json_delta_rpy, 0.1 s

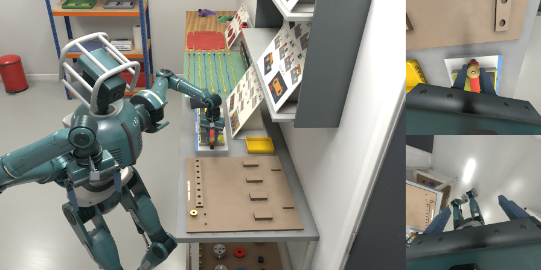R 348 -306 402, 0 0 -100, -30 -95 0, 110. L 185 480 81, 0 1 -100, -94 -34 0, 27. Base. Camera 998 -727 1094, -48 67 -56, 81 59 1

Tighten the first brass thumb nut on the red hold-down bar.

{"left": {"position": {"x": -0.3, "y": -0.5, "z": -0.1}, "rotation": {"roll": 0.2, "pitch": 0.1, "yaw": -11.3}, "grip": 0.00}}
